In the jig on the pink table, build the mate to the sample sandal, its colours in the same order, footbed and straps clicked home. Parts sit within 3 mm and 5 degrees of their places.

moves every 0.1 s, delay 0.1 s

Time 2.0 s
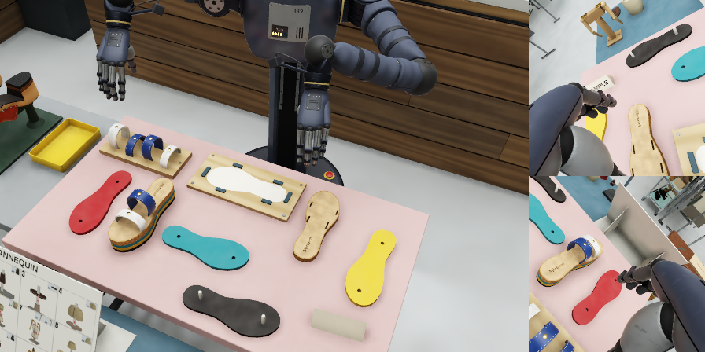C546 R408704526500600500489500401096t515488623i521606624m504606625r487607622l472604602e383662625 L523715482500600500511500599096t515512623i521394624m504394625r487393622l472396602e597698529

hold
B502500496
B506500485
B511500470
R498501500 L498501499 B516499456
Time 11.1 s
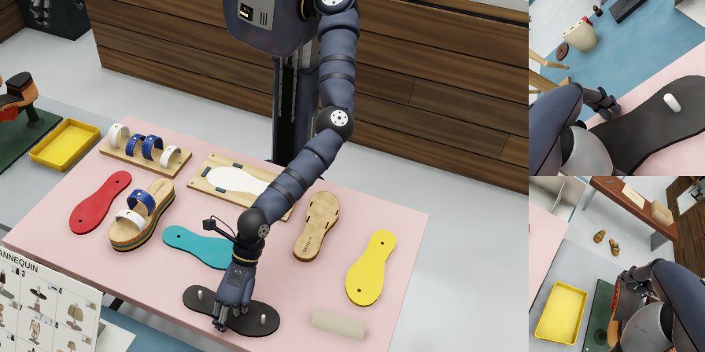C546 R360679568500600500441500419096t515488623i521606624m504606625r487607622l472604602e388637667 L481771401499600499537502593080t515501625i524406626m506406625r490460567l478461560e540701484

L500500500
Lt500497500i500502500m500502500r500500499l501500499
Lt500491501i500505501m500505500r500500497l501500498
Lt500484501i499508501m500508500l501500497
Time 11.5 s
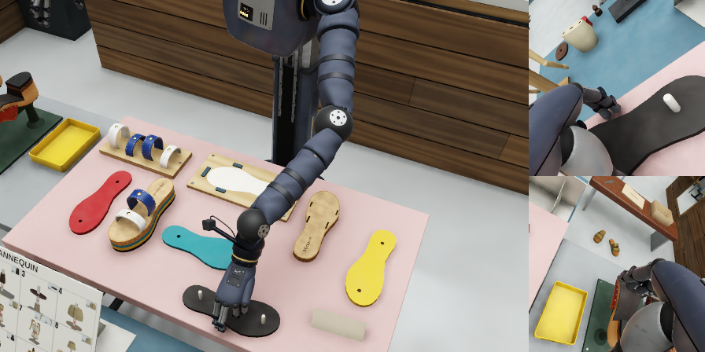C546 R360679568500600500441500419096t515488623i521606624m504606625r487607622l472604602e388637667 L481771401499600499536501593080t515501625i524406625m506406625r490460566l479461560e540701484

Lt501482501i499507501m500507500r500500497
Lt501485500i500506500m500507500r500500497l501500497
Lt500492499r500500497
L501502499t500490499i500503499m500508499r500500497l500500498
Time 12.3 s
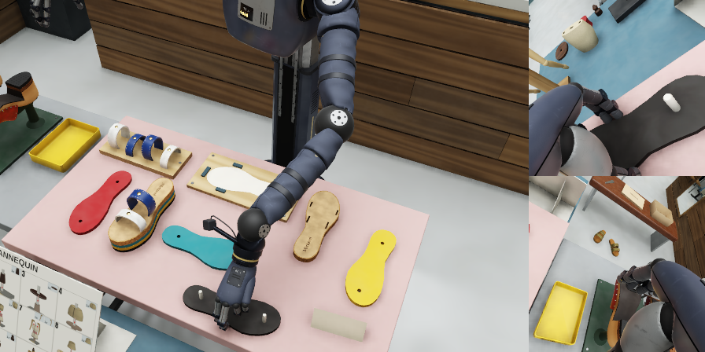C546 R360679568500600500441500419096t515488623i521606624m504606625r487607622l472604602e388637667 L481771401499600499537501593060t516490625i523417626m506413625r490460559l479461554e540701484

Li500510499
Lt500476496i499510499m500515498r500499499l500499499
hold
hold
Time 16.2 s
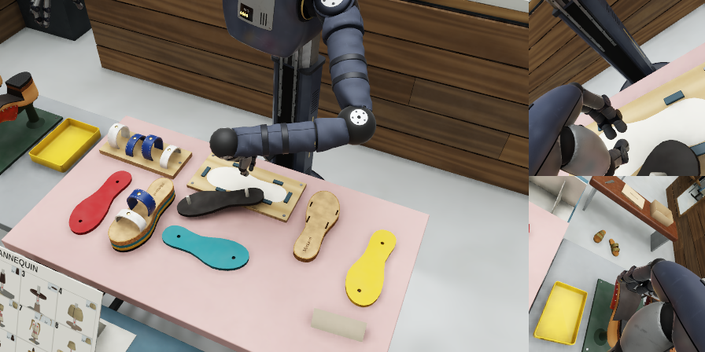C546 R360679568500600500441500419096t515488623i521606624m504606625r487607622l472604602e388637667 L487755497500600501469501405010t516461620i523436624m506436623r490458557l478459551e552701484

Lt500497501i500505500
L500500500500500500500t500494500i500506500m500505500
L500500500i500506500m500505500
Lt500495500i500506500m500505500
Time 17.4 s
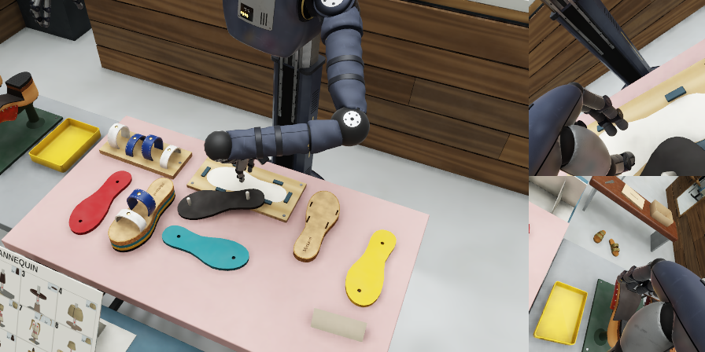C546 R360679568500600500441500419096t515488623i521606624m504606625r487607622l472604602e388637667 L484756496502600503472503404034t515477625i524429626m506428626r490460566l479461559e548702484

L470497472503477496500i499483499
L473503476502480497500
L481512483502486498500t500503500m500498500
L489516490501492499500
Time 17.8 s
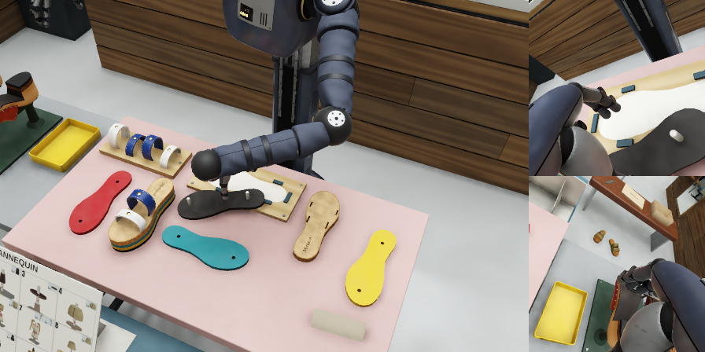C546 R360679568500600500441500419096t515488623i521606624m504606625r487607622l472604602e388637667 L472755484506599509503509400082t515502624i524404625m506404625r490460566l479461559e538702484

L496515496
L500510499
L501505500499500501500
hold
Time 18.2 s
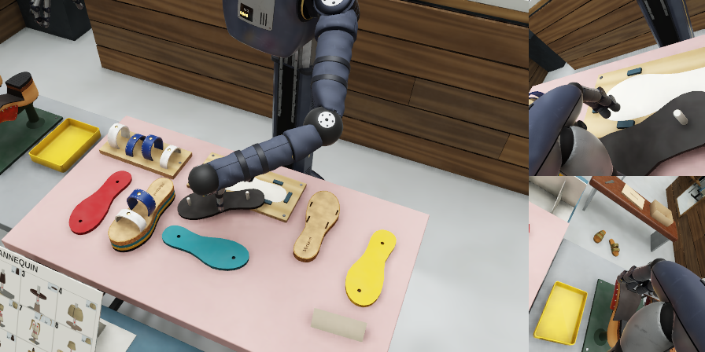C546 R360679568500600500441500419096t515488623i521606624m504606625r487607622l472604602e388637667 L469761482506599511511510401084t515503624i523404625m506404625r490460566l479461559e534704485

hold
hold
hold
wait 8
L500506500t500495500i500505500m500505500
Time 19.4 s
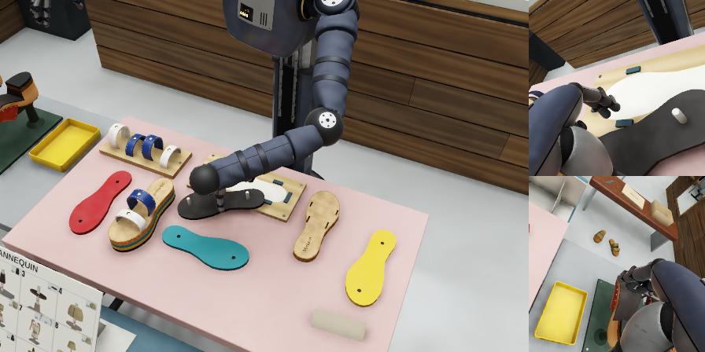C546 R360679568500600500441500419096t515488623i521606624m504606625r487607622l472604602e388637667 L470761482506599510511509401084t515503624i523404625m506404625r490460566l479461559e534704485

L500511500
L500514500501500500500t500495500i500505500m500505500
L500513499t500495500i500505500m500505500
L500509500t500495500i500505500m500505500
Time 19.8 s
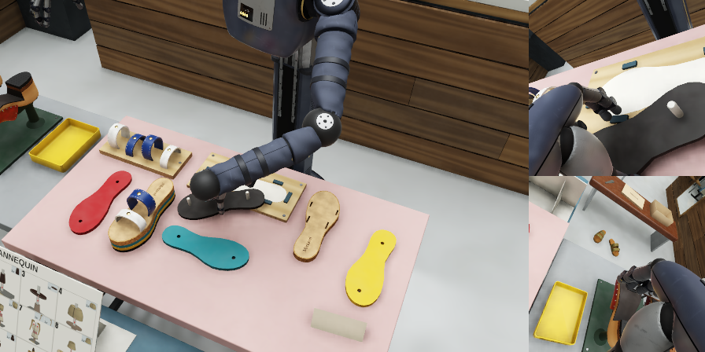C546 R360679568500600500441500419096t515488623i521606624m504606625r487607622l472604602e388637667 L470766482506599511511510401073t515497624i523409625m506409625r490460566l479461559e533705486

L500505500t500496500i500505500m500505500
Lt500496500i500505500m501500500
Lt500496500i500505500
Lt500501500i500505500
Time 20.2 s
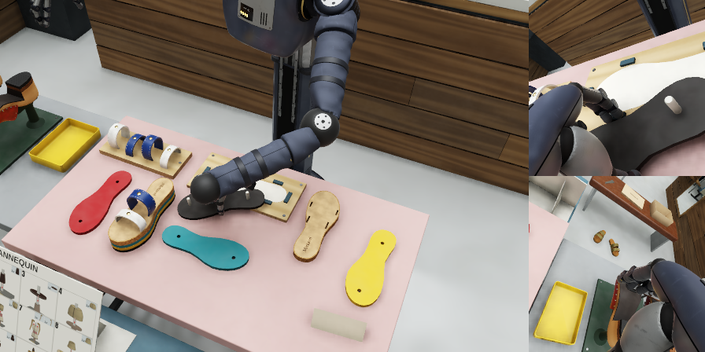C546 R360679568500600500441500419096t515488623i521606624m504606625r487607622l472604602e388637667 L469767482505599511511510401064t515493624i523416625m506412625r490460566l479461559e532706487

L501502500t500499500i500501500m500501500
Lt500490500i500504500m499505500r500500499l500500499
Lt501480499i499508500m499509500r500500497l501500497
Lt501475497i499511499m500512499
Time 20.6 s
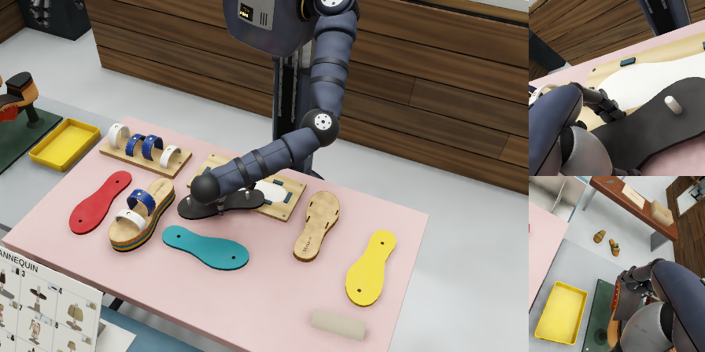C546 R360679568500600500441500419096t515488623i521606624m504606625r487607622l472604602e388637667 L469768482505599511511510401062t515492625i524417625m506413625r490460565l479461559e532706487

Lt501479498m500510499r500500497l501499497
Lt500482498r500500497l500500497
Lt500489499i500507499m500506499
Lt500495500i500504500m500503500r500499498l500499498
hold
Li500503500r500499500l500499501
Lt500493500i500504500m500504500r500500501l500500502
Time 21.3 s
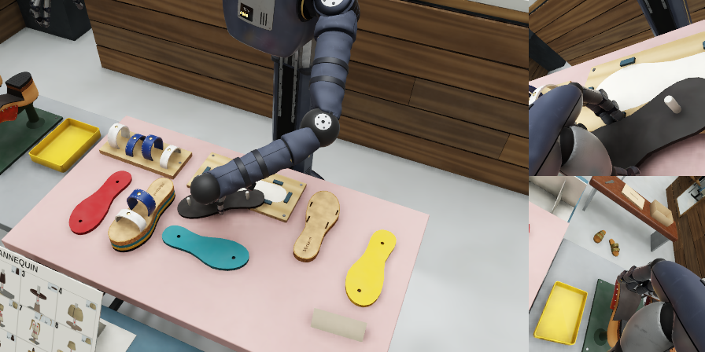C546 R360679568500600500441500419096t515488623i521606624m504606625r487607622l472604602e388637667 L469768482505599511511511401058t515490625i523419625m506415625r490459560l479460554e532706487

hold
Lr500500501
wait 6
L501500500t500497500i500502500m500502500
L501499500t500501500i500499500m500499500
L501494500t500502500i500498500m500498500
L501488500t500503500i500497500m500497500e504493495
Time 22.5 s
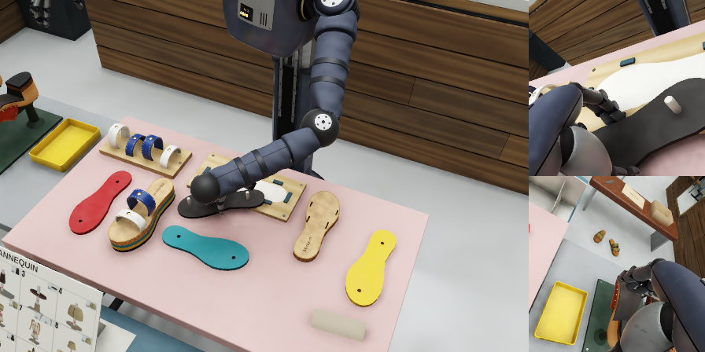C546 R360679568500600500441500419096t515488623i521606624m504606625r487607622l472604602e388637667 L469768482506599511511510401058t515490625i524419625m506415625r490459561l478460556e533706487

L500482500t500505500i500492500m500494500r500500501l500500501
L500480500t500511500i500487500m500489500r500500502l500500502
L500483500i500489500m500492500
L500488500r500500502l500500502
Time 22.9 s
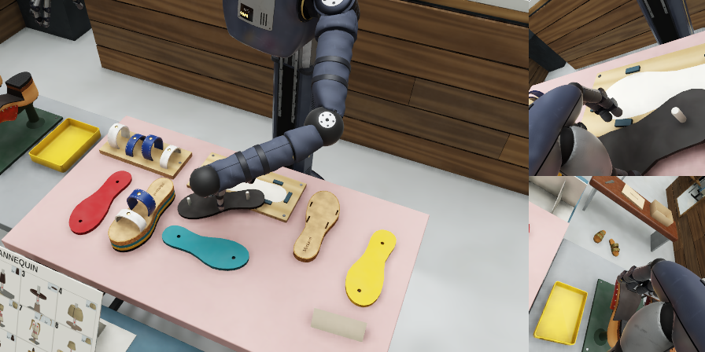C546 R360679568500600500441500419096t515488623i521606624m504606625r487607622l472604602e388637667 L470761482506599511511510401072t515496625i524410626m506408625r490459562l478460557e535703485

L500493500r500500502
Lr500500502
Ll501501501
hold
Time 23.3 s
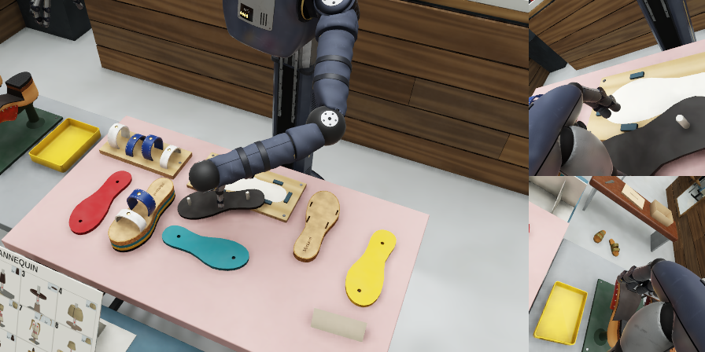C546 R360679568500600500441500419096t515488623i521606624m504606625r487607622l472604602e388637667 L470757482506599511511510401083t515502625i524404626m507404625r490459565l479460559e535702484

L500501500
L500502500
L500504500499500500500
L500508500
L500511500
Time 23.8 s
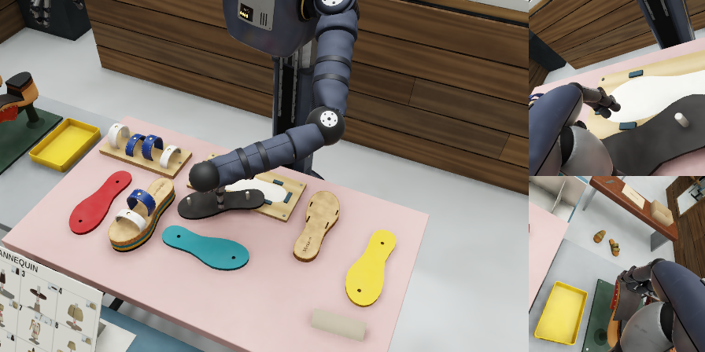C546 R360679568500600500441500419096t515488623i521606624m504606625r487607622l472604602e388637667 L470759482506599510511509401083t515502625i524404625m507404625r490459566l479461559e535702484

L500508500
hold
hold
hold
L500506501t500497500i500505500m500505500
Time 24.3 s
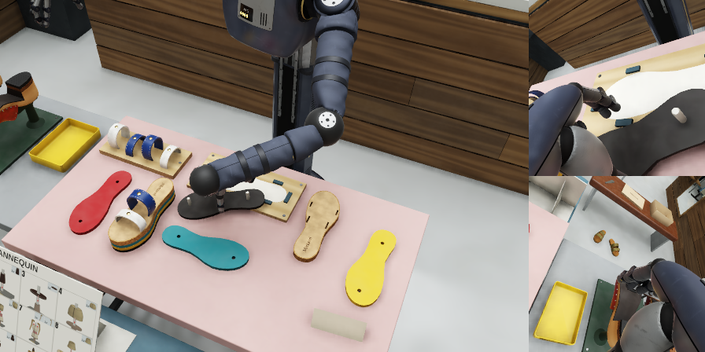C546 R360679568500600500441500419096t515488623i521606624m504606625r487607622l472604602e388637667 L470761482506599510511509401083t515502625i524404625m507404625r490459566l479461559e534703485

L500512501
L500514500t500497500i500504500m500505500
L500512500t500497500i500504500m500505500
L500508500i500505500m500505500
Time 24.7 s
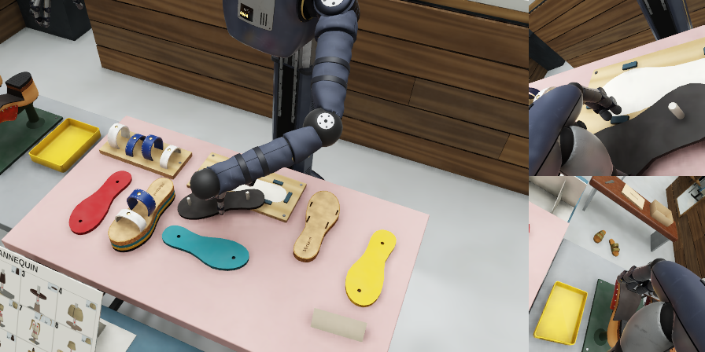C546 R360679568500600500441500419096t515488623i521606624m504606625r487607622l472604602e388637667 L470765482506599510511509401076t515499625i524409625m506409625r490459566l479461559e534705486

L500505500t500497500m500505500
Li500505500m500505500
L501503500500500499500t500498499i500505500
Lt500497500i500505500m500505501
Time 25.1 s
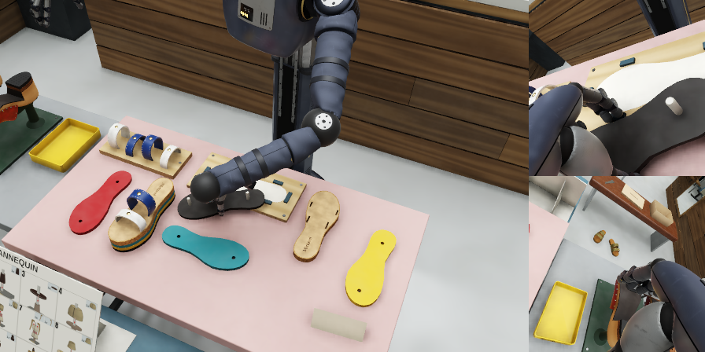C546 R360679568500600500441500419096t515488623i521606624m504606625r487607622l472604602e388637667 L469767482505599510511510401068t515496625i524414625m507412625r490459566l479461559e533706487

Lt500497500i500505500
Lt499500500i500505500m500505500
Li500499500
Li500499500m500505500
Lt500494500i500503499m500501500
Lt501491500i500505499m499503500r500500499l500500499
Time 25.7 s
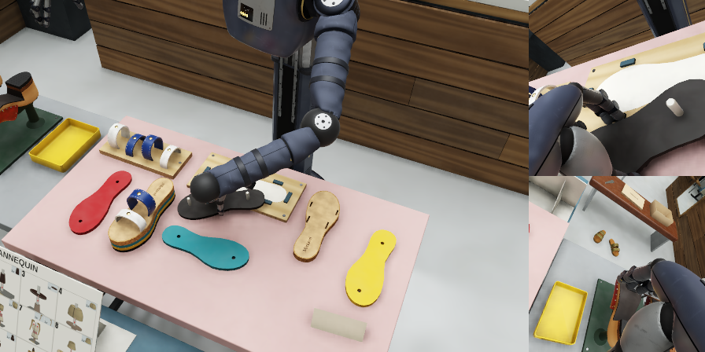C546 R360679568500600500441500419096t515488623i521606624m504606625r487607622l472604602e388637667 L469767482506599511511510401063t515495624i524419625m507415625r490459566l479461559e532706487

Lr500500498l500500498
Li500504500m500505500r500500497
Li499505500l500500498
Lt500493500
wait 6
Lt501492500i500505500
hold
hold
L501500499t500497500i500503500m500502500
L501498499t500501500i499500500m500501500
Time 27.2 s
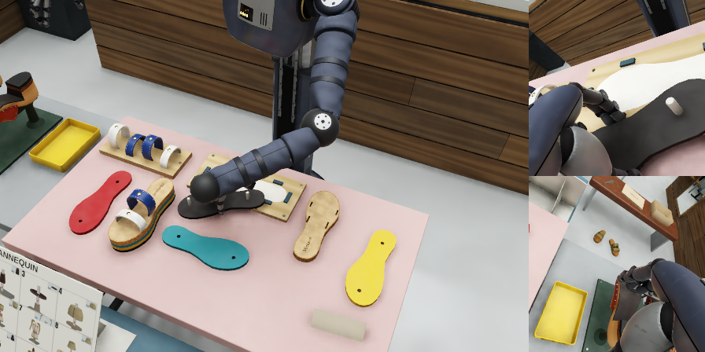C546 R360679568500600500441500419096t515488623i521606624m504606625r487607622l472604602e388637667 L469768482506599511511510401059t515492624i524420625m507416625r490460562l479461556e532706487

L501493499t500502500i500498500m500499500
L500488500t500503500i500496500m500497500
L500483500t500507500i500489500m500492500r500500501l500500501
L500481500t500510500i500485500m500489500r500500502l500500502
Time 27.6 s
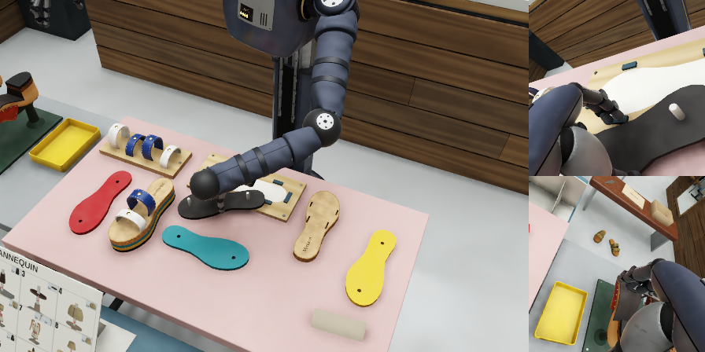C546 R360679568500600500441500419096t515488623i521606624m504606625r487607622l472604602e388637667 L470764482506599510511510401064t515495624i523417625m507414625r490460562l479461556e533705486

L500483500t500507500e503491495
L500488500r500500502l500500502
L500493500r500500502
hold
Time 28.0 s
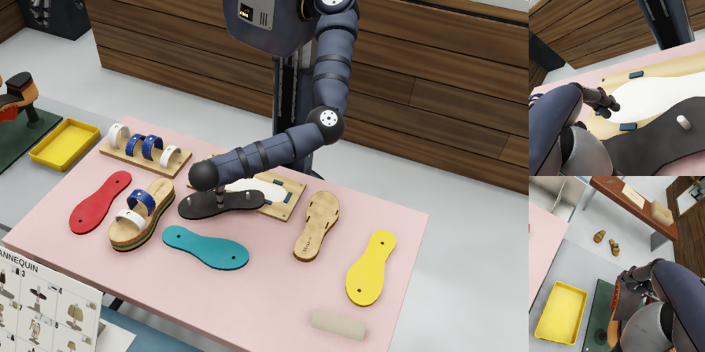C546 R360679568500600500441500419096t515488623i521606624m504606625r487607622l472604602e388637667 L470757482506599510511509401084t515503624i523404625m507404625r490460565l478461559e535702484

hold
Ll501500500
hold
L500502499500501501500
L501504498
L501508499
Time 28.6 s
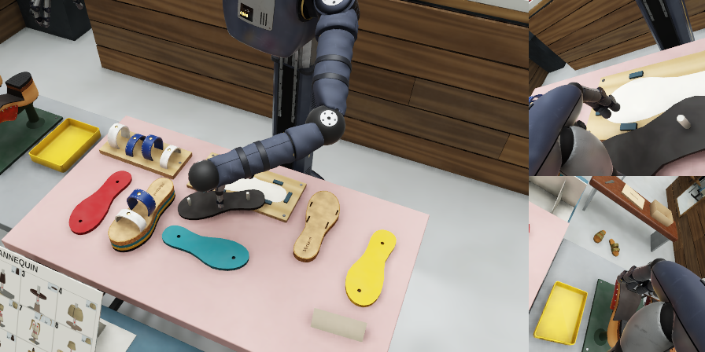C546 R360679568500600500441500419096t515488623i521606624m504606625r487607622l472604602e388637667 L470758481506599510510510401084t515503624i523404625m507404625r490460566l479461559e535702484

L500511500
L500508500
L500503500
hold
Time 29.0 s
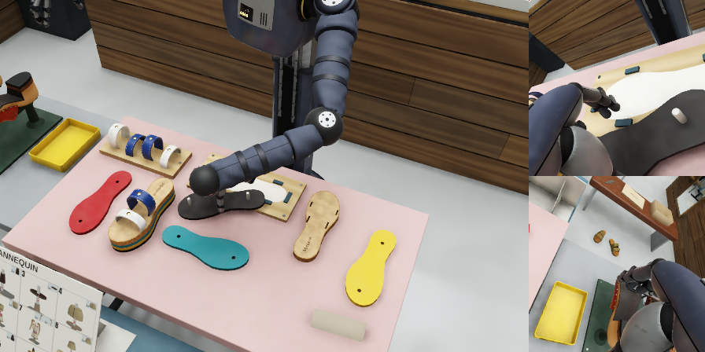C546 R360679568500600500441500419096t515488623i521606624m504606625r487607622l472604602e388637667 L470761481506599510510510401084t515503624i523404625m507404625r490460566l479461559e534703485

hold
L500505500t500496500i500504500m500505500
L500511500t500495500i500505500
L500514500t500495500i500505500m500505500
L501513500t500496500i500505500m500505500
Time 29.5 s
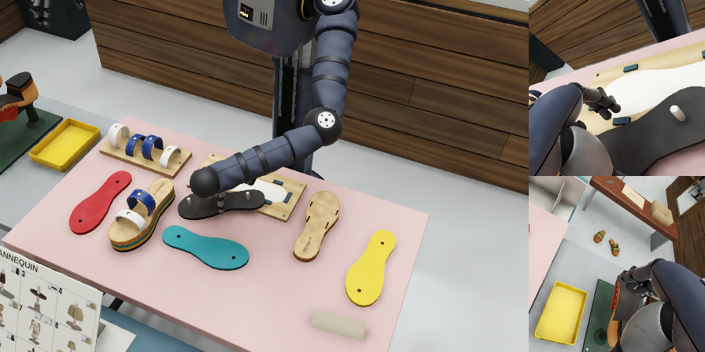C546 R360679568500600500441500419096t515488623i521606624m504606625r487607622l472604602e388637667 L470764481506599510510510401077t515500624i523407625m507408625r490460566l479461559e534704486

L501510500t500496500i500505500m500505500
L500505500t500496500i500505500m500505500
L500502500t500496500i500505500m500500501
L500502500t500496500i500505500
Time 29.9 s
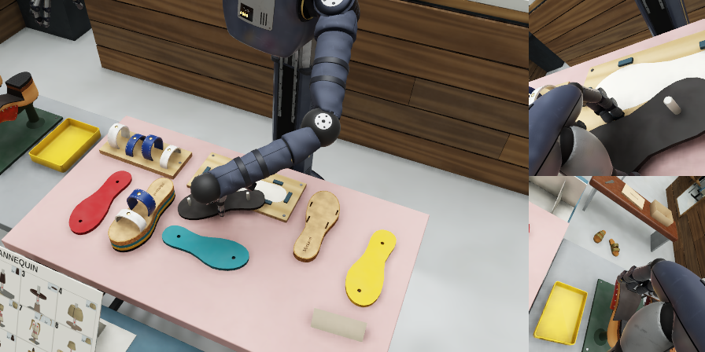C546 R360679568500600500441500419096t515488623i521606624m504606625r487607622l472604602e388637667 L470767481505599510510510401067t515495624i523413625m507412625r490460566l479461559e533705486

Lt500496500i500505500
Lt500501500i500505500
Lt500496500i500502500m499503500
Lt500493500i500503500m499504500r500500498l500500499
Lt500491500m499504500r500500497l500500498
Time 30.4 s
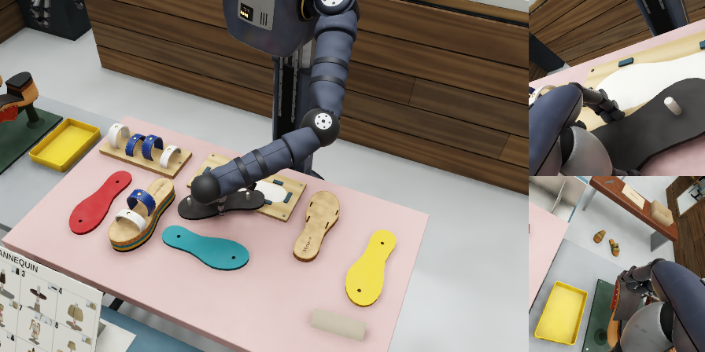C546 R360679568500600500441500419096t515488623i521606624m504606625r487607622l472604602e388637667 L470767481505599511510510401063t515493624i523418625m507413625r490460566l479461559e532705486

Li500503500m500504500l500500498
Lm500505500r500500498l500500498
Li500504500m500504500
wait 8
L500501500t500497500i500502500m500502500
L500499500t500501500i500499500m500501500
L500494500t500502500i500498500m500498500
